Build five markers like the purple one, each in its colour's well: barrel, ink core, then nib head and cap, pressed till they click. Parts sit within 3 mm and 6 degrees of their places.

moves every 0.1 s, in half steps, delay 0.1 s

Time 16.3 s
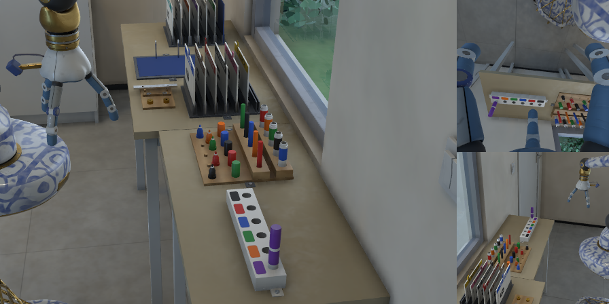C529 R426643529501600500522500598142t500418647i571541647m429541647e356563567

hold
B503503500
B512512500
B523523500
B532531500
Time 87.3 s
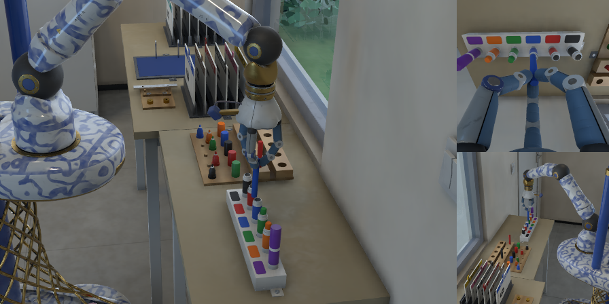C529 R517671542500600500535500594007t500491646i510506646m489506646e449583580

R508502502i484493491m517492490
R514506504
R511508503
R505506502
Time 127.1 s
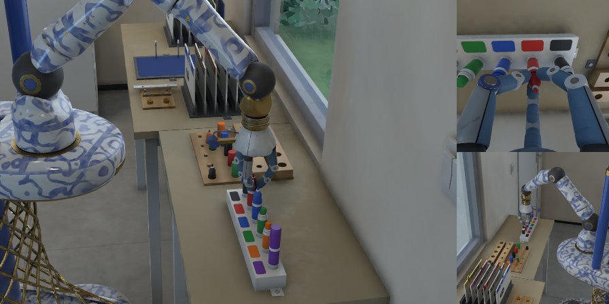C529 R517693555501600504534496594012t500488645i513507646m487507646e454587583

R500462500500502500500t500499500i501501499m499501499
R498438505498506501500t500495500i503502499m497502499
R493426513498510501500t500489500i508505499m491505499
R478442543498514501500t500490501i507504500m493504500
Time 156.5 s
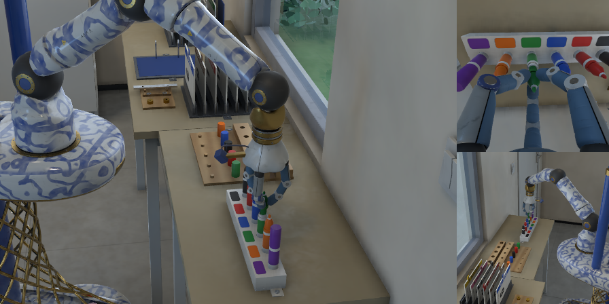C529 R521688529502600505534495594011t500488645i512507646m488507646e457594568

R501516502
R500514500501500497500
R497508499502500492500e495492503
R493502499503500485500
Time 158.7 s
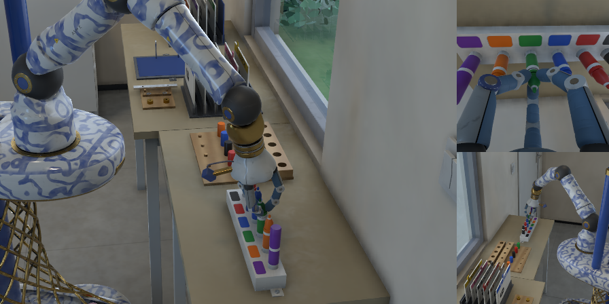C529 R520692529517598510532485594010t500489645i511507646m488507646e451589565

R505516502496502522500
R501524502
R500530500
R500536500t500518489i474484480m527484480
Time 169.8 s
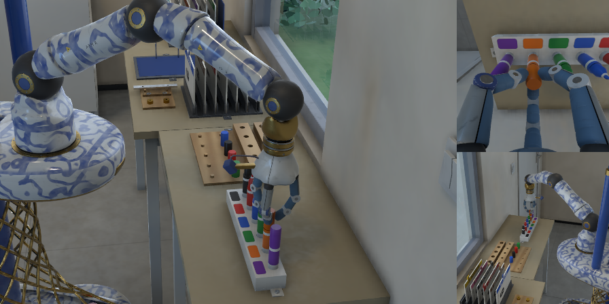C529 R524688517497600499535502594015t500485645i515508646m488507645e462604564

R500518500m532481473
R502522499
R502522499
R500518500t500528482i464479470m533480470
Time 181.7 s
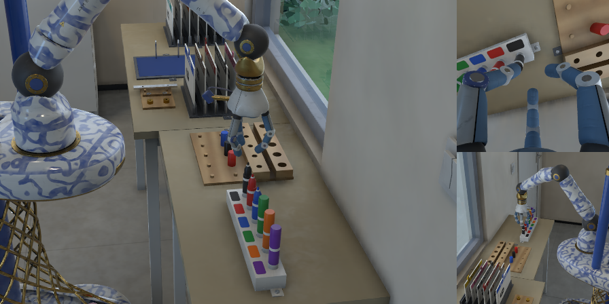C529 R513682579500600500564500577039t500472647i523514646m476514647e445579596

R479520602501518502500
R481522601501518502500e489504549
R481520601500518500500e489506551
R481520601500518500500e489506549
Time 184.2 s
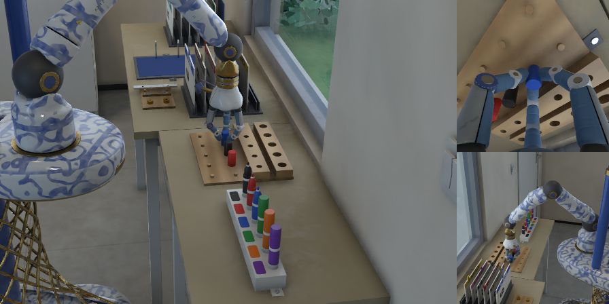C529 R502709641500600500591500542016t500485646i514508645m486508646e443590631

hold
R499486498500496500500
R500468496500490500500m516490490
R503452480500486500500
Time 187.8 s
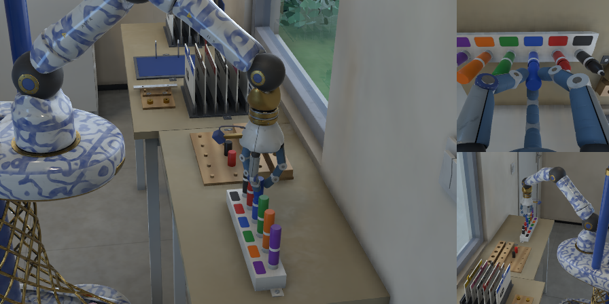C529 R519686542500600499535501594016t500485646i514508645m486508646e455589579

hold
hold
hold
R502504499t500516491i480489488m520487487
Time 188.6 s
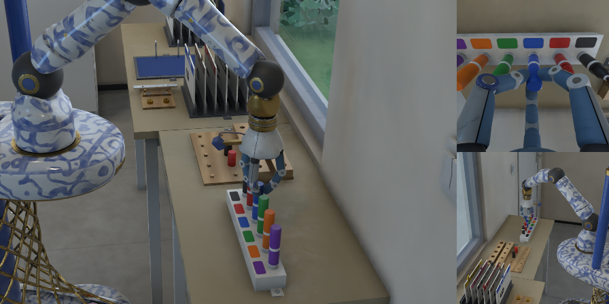C529 R519688542500600499535501594013t500487645i514509645m485505645e456589579

R500520500t500527482m538484469
R500520500
R500516500m538484468
R500502500
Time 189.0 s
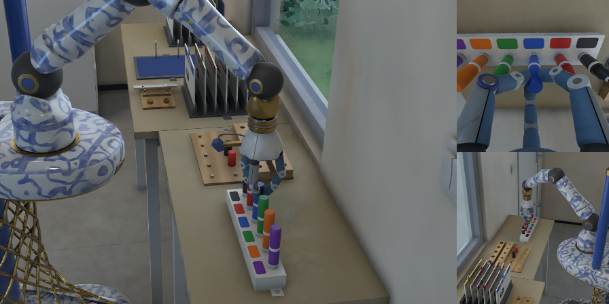C529 R519689542501600499535501594013t500488644i513510645m485504645e456590579

R500488500
R500488500
hold
hold
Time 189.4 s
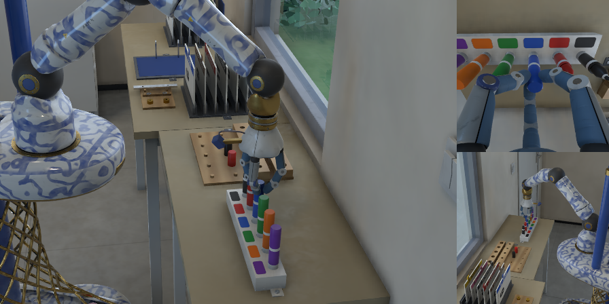C529 R519687542500600499535501594013t500488644i512511645m484503645e455589579

hold
R500498500
R499502498t500514492i481486487m522491487
R498508496t500499500i500499500m501500500
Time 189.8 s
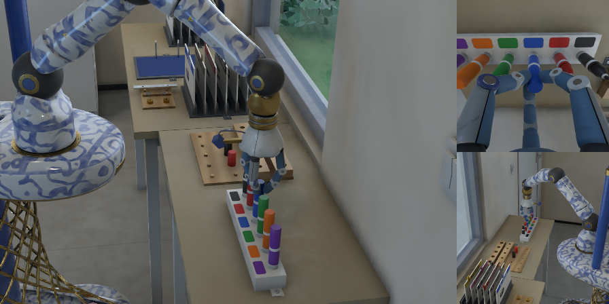C529 R519687542500600499535501594014t500489644i511512645m484502645e455589579

R497508499i501499500m500502500
R498504501t500499500i502499500m500503500
R500490500t500499500i502499500m500502500
R499472498t500498500i502500500m499502500
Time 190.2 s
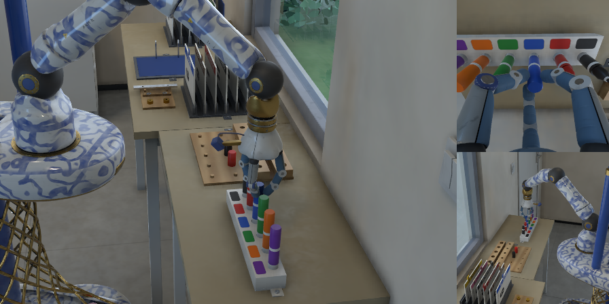C529 R519688542500600499535501594019t500486645i514513646m481504646e455589579

R497450504500494500500t500489500i509503500m494507500
R498432513502486499500t500488501i511503500m493509500
R495434537500480500500i508501501m495508501
R487458570500476500500t500495501m498504501
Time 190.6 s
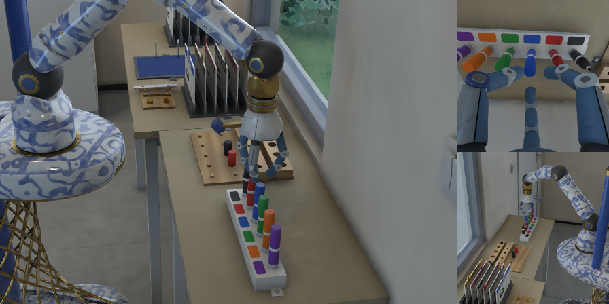C529 R518676544501600500528500596035t500476645i522515646m477511646e452585579

R483488595501474502500t500498501
R481514601501474502500m500501500e478480543
R483528600500476500500
R483532600500476500500
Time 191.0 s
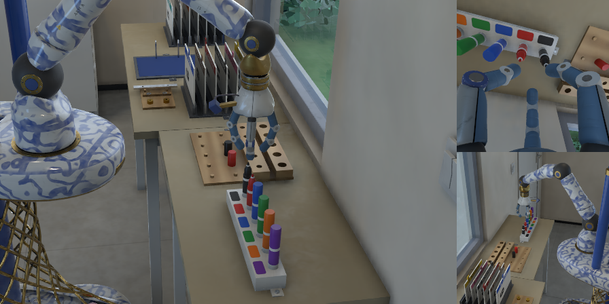C529 R515676567501600499507500600040t500472646i524514646m476513647e444578590

R480532599501476502500
R480532599501476502500
R483532600502474499500
R483532600502474499500
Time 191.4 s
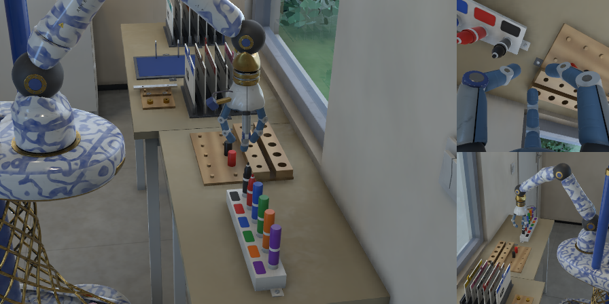C529 R511683587500600500490501600040t500472647i524514646m476514647e443577595

R482534598500476500500
R481536596500476500500
R485542583503476501500
R490552557503478501500e519520528
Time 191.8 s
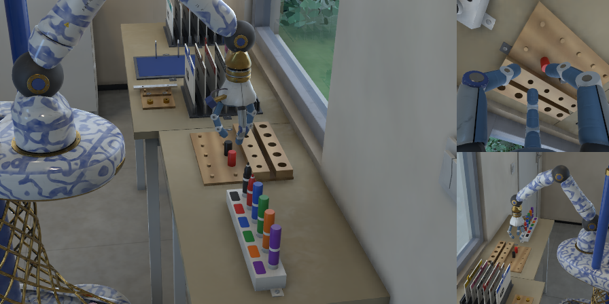C529 R508691608501600500471501596040t500472647i524514646m476514647e443578602

R494552531500482500500
R496540514500486500500
R499522503502490499500
R502508499
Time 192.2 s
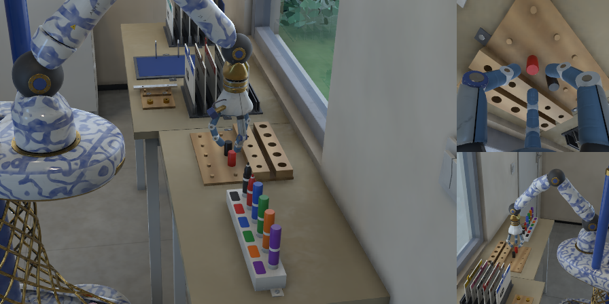C529 R507701615500600500458500591040t500472647i524514646m476514647e448583606

R500502500500498500500
hold
hold
R498516496t500505500i496497500m505497500
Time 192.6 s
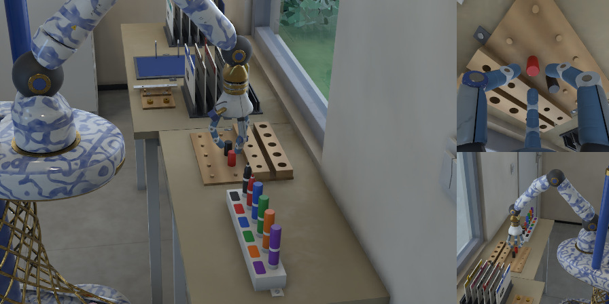C529 R507701615500600500458500591040t500472647i524514646m476514647e448583606

R497532495t500511500i491494500m510495500
R500536496t500512500i490494500m511494500
R502528499t500505500i495497500m505497500
R500516500t500504498i494497497m506496497
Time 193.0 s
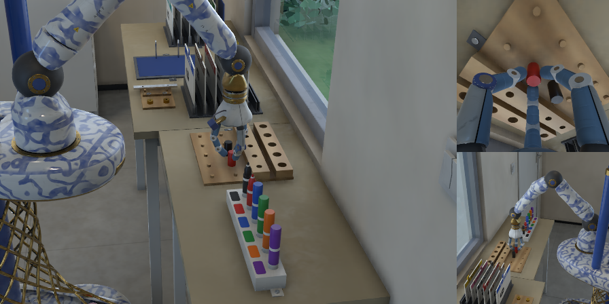C529 R507708614500600500458500591020t500483647i516509647m484509647e451585606

Rt500509496i488493494m512493494
Rt500514493i483490490m518490490
hold
hold
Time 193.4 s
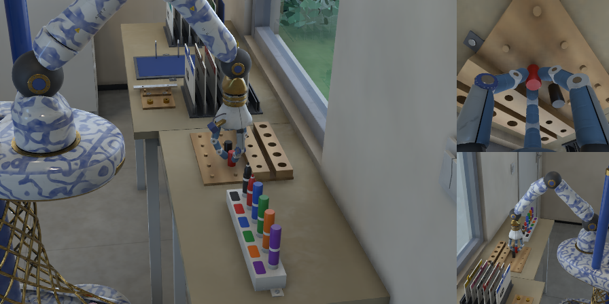C529 R507709614500600500458500591015t500485646i514508646m486507646e452587606

R500486500500506500500i483491491
R500470496500514500500
R502452483500520500500
R506440468500522500500
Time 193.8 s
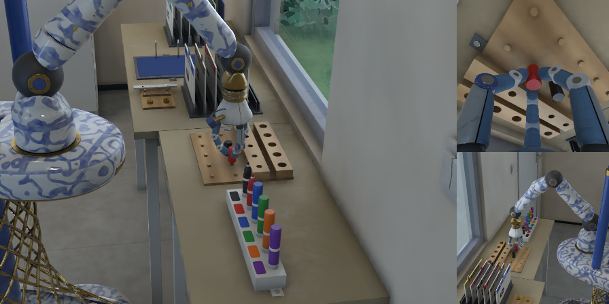C529 R507705613500600500464500593015t500485645i514508646m486507646e450585606

R511434449500524500500
R514438432498526501500
R515444422498526501500
R514450416500526500500
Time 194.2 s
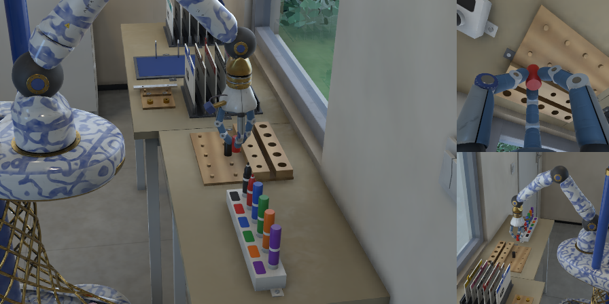C529 R509691601500600500483500598015t500485645i514508646m486507646e444579601

R515454413500526500500
R517458412501526502500e501498477
R519460413500526500500
R519462411498526501500
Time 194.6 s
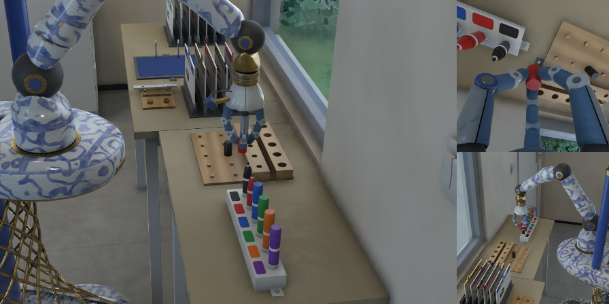C529 R513680579500600500505500600015t500485645i514508646m486507646e443577593

R518466409498526501500
R516472410500526500500
R513492423500524500500i483492490m517492490
R511512440499522498500
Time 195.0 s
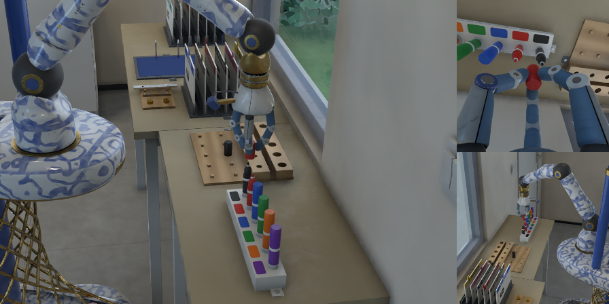C529 R515674561500600500523500597015t500485645i514508646m486507646e445579588

R507524467497518499500
R502524490498514501500
hold
R501504502
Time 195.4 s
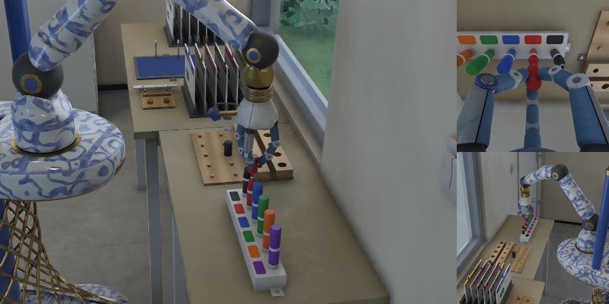C529 R516679555499600500535500594015t500485645i514508646m486507646e449582585

R500500500
hold
R500502500
R499510503
R499520503
R500524500
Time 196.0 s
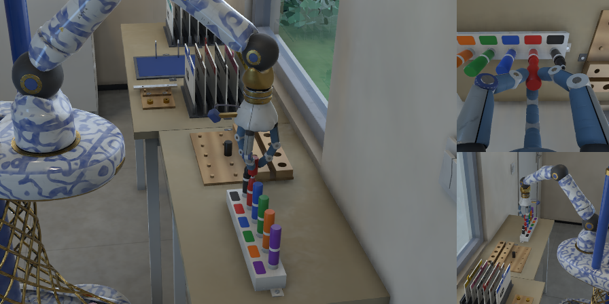C529 R517680555500600500534501594015t500485645i514508646m486507646e449582585

R500524500
R500522500
R499520498
R499512498
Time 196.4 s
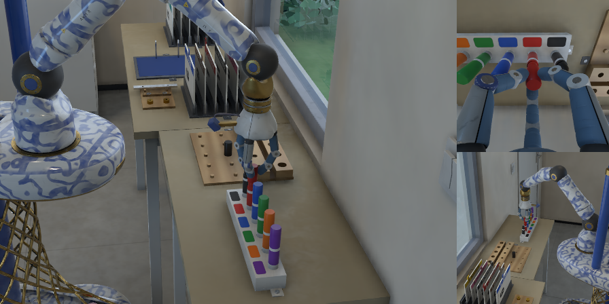C529 R517685555500600500534500594015t500485645i514508646m486507646e451584585

Ri483492491m518493490
hold
hold
R500504500t500519490i474486482m527487482
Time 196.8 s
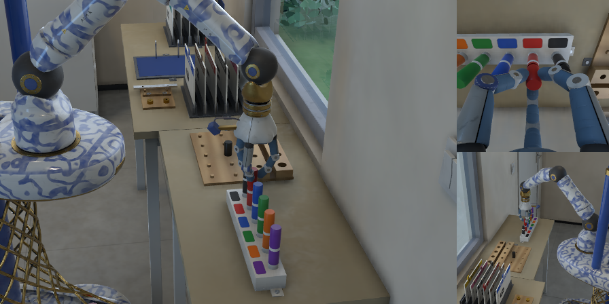C529 R517687555500600500534500594015t500485645i514508646m486508646e452585585

R500508500t500528482i464481469m536481469
R500514500t500528481i463480468m537480467
R499516498
R499518498e507508505
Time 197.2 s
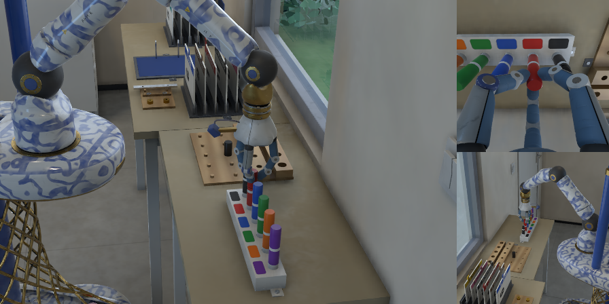C529 R517688555500600500534500594014t500487645i514508645m487508645e452585585

R500522500i463480468
Ri464479469m535479469
R501516502
R501502502
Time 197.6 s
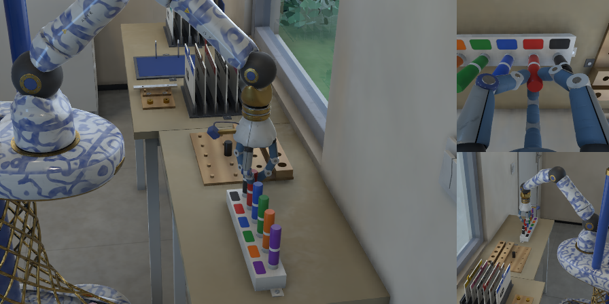C529 R517689555500600500534500594013t500488644i514508645m487508645e453586585

R499490503
R500488500
hold
hold
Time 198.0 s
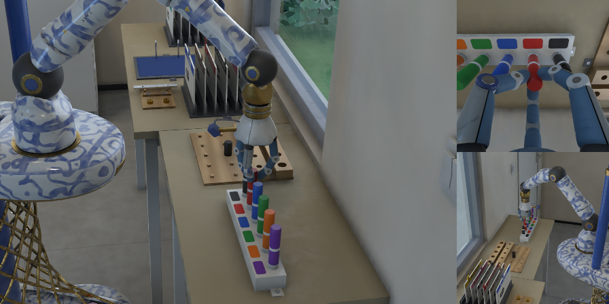C529 R517687555500600500534500594013t500487644i514507645m487508645e452585585

hold
R500504500t500515492i479489487m520488487
R501508497t500501500i499500500m501500500
R501506497t500499500i501500500m499500500
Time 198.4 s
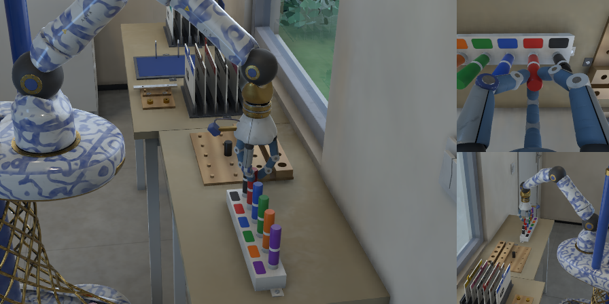C529 R517687555500600500534500594014t500487645i515507645m487508645e452585585

R500498500t500499500i501500500m499500500
R500482500t500499499i501500499m499500499
R499464503500502500500t500498499i501501499m499501499
R495448516500510500500t500490500i507505500m492505500
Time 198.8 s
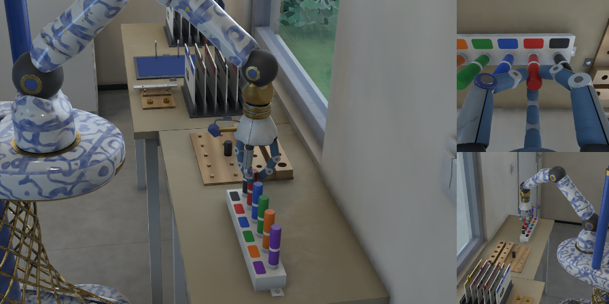C529 R517687555500600500534500594019t500484645i517509646m484509646e452585585

R494440535500518500500t500488501i508505501m491505501
R488456563500522500500t500491501i506504501m493504501
R482482586500524500500t500496501
R482502598500526500500
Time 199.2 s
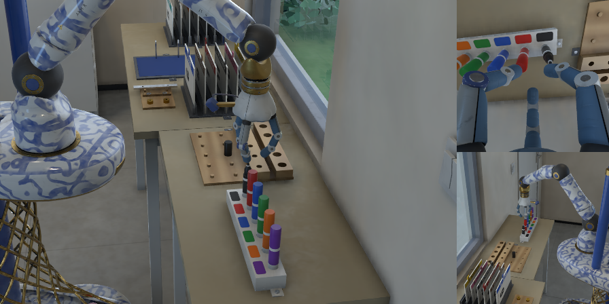C529 R515675565501600500547500588038t500473646i524513646m476514646e444578592

R482514598501526502500
R483522595501524502500e489496547
R483528595500524500500
R481530596500524500500
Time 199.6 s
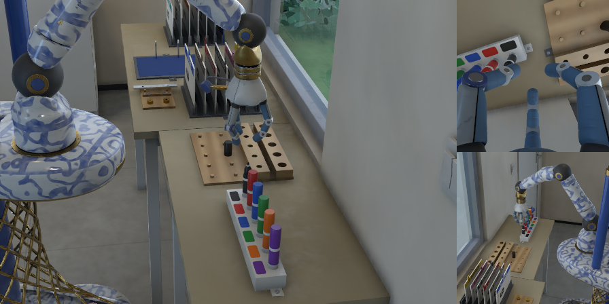C529 R511679587500600500564500577039t500472646i524514646m476514646e441577602

R483530595500524500500
R483532595501524502500
R482534593501524502500
R482538591502524499500
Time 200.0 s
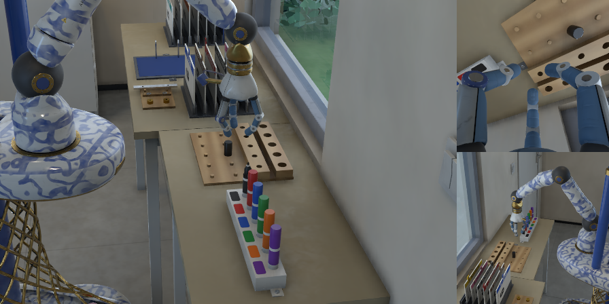C529 R508686609500600499577501564039t500472646i524514646m476514646e440579612

R484544585502524499500
R486550568500524500500e506526546
R491550548500522500500e510526540
R496540522502516499500e512520523
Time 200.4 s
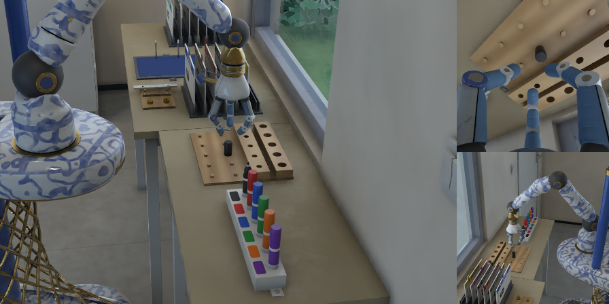C529 R505695624500600499586500551039t500472646i524514646m476514646e441582619

R498528505502512499500
R498516501
R500504500500502500500
hold
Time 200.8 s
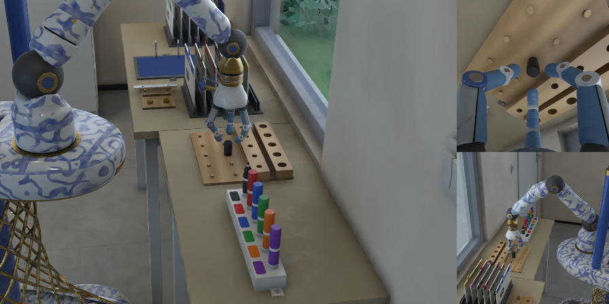C529 R504702628500600500591500542039t500472646i524514646m476514646e443586623

hold
R498516501t500502500i498499500m502499500
R498532501502500499500t500508500i493496500m507496500
R500534500t500511500i490494500m510494500
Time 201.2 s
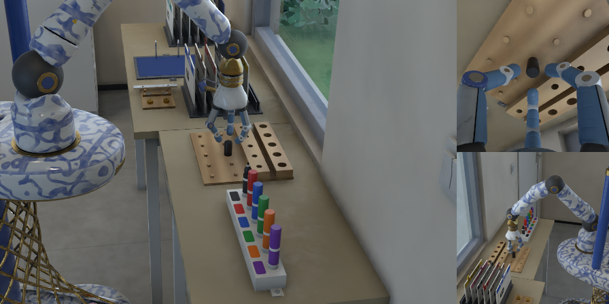C529 R504703628500600500591500542039t500473646i524513646m476514646e444586623

R499526498t500511500i490494500m510494500
R500514500t500502499i497498499m503498499
Rt500506497i491495496m508495496
Rt500511495i486492492m514492492
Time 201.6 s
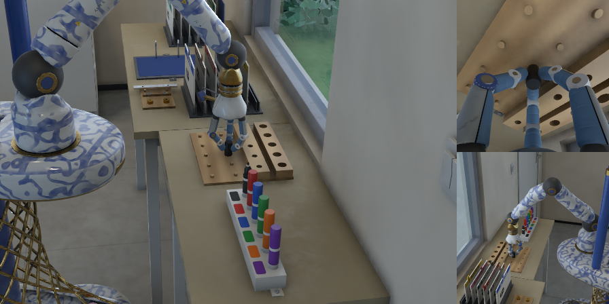C529 R504709628500600500591500542019t500483647i515508647m485509647e446589624

Rt500514494i483491491m517491491
Rm516491491
Rt500512494i485492491
Rt500508496i489494494m511492494
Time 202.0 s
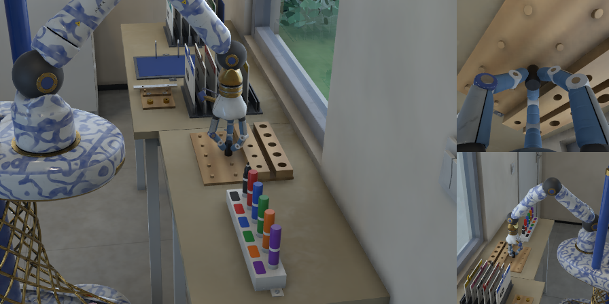C529 R504709628500600500591500542016t500484646i513507646m486509646e446589624

R499486498500494500500i490495495m510493495
R500470496500486500500
R502454483500482500500m511493494
R508440468500478500500
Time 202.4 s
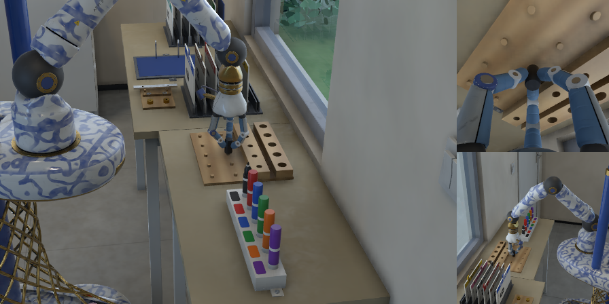C529 R504705627500600500588499548016t500484646i513508646m485508646e444585621

R510438447500476500500
R513442430500474500500i490494494m512492493
R513448418499474503500t500510495i488493493m514491492
R516454415499474503500t500511495i486492492m515491491
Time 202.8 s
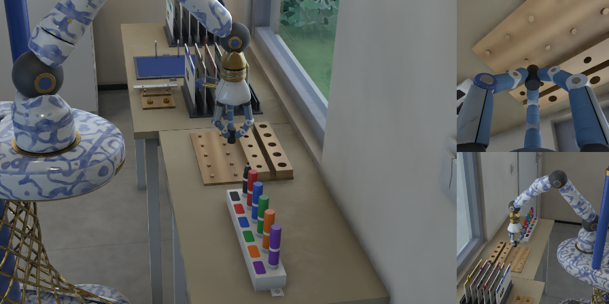C529 R506693616501600501579499562016t500484646i513508646m486508646e441580614

R517460412500474500500t500512494m516490490
R519460411500474500500i486492492e499490464
R516462410500474500500m515490491
R517466412500474500500
